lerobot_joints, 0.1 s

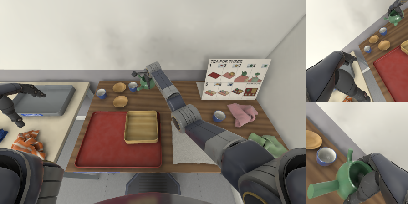R joints -20 58 -8 31 -3 -49 15, 709 41 143, 7 2 -100, 97 22 7, 96, tips 15 -16 122, 21 106 124, 4 104 126, -13 99 122, -27 99 105. L joints 98 65 -40 118 81 -107 4, 320 419 394, 0 0 -100, -100 0 0, 96, tips 15 12 123, 21 -106 124, 4 -106 125, -13 -107 122, -28 -104 102. Torso joints 679. Base. Head 0 54. Camera 107 2 730, 58 0 -82, 0 -100 0
{"right_j1.pos": -20.0, "right_j2.pos": 58.5, "right_j3.pos": -7.7, "right_j4.pos": 31.3, "right_j5.pos": -2.8, "right_j6.pos": -49.3, "right_j7.pos": 14.8, "right_grip.pos": 100, "right_thumb_x.pos": 14.6, "right_thumb_y.pos": -15.5, "right_thumb_z.pos": 121.6, "right_index_x.pos": 21.4, "right_index_y.pos": 105.5, "right_index_z.pos": 124.2, "right_middle_x.pos": 3.9, "right_middle_y.pos": 104.3, "right_middle_z.pos": 125.7, "right_ring_x.pos": -12.8, "right_ring_y.pos": 99.4, "right_ring_z.pos": 121.7, "right_little_x.pos": -27.4, "right_little_y.pos": 99.0, "right_little_z.pos": 105.2, "left_j1.pos": 97.5, "left_j2.pos": 64.9, "left_j3.pos": -39.9, "left_j4.pos": 118.1, "left_j5.pos": 81.4, "left_j6.pos": -107.4, "left_j7.pos": 3.9, "left_grip.pos": 100, "left_thumb_x.pos": 15.1, "left_thumb_y.pos": 12.1, "left_thumb_z.pos": 123.1, "left_index_x.pos": 21.1, "left_index_y.pos": -105.7, "left_index_z.pos": 124.2, "left_middle_x.pos": 4.0, "left_middle_y.pos": -106.2, "left_middle_z.pos": 125.3, "left_ring_x.pos": -12.5, "left_ring_y.pos": -106.9, "left_ring_z.pos": 121.6, "left_little_x.pos": -28.1, "left_little_y.pos": -104.4, "left_little_z.pos": 102.2, "t1.pos": 678.8, "forward.pos": 0.0, "left.pos": 0.0, "turn_left.pos": 0.0, "pan.pos": -0.1, "tilt.pos": 54.5}

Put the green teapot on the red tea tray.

{"right_j1.pos": -21.7, "right_j2.pos": 55.8, "right_j3.pos": -7.8, "right_j4.pos": 36.4, "right_j5.pos": -1.6, "right_j6.pos": -52.1, "right_j7.pos": 13.7, "right_grip.pos": 94, "right_thumb_x.pos": 13.6, "right_thumb_y.pos": 11.7, "right_thumb_z.pos": 125.8, "right_index_x.pos": 19.2, "right_index_y.pos": 87.3, "right_index_z.pos": 128.4, "right_middle_x.pos": 4.9, "right_middle_y.pos": 93.4, "right_middle_z.pos": 126.5, "right_ring_x.pos": -11.7, "right_ring_y.pos": 96.0, "right_ring_z.pos": 122.3, "right_little_x.pos": -27.4, "right_little_y.pos": 98.9, "right_little_z.pos": 105.3, "left_j1.pos": 97.6, "left_j2.pos": 64.9, "left_j3.pos": -39.9, "left_j4.pos": 118.2, "left_j5.pos": 81.5, "left_j6.pos": -107.5, "left_j7.pos": 3.9, "left_grip.pos": 100, "left_thumb_x.pos": 15.1, "left_thumb_y.pos": 12.1, "left_thumb_z.pos": 123.1, "left_index_x.pos": 21.1, "left_index_y.pos": -105.7, "left_index_z.pos": 124.2, "left_middle_x.pos": 4.0, "left_middle_y.pos": -106.2, "left_middle_z.pos": 125.3, "left_ring_x.pos": -12.5, "left_ring_y.pos": -106.9, "left_ring_z.pos": 121.6, "left_little_x.pos": -28.1, "left_little_y.pos": -104.4, "left_little_z.pos": 102.2, "t1.pos": 679.0, "forward.pos": -0.1, "left.pos": 0.1, "turn_left.pos": 0.0, "pan.pos": -0.1, "tilt.pos": 54.5}
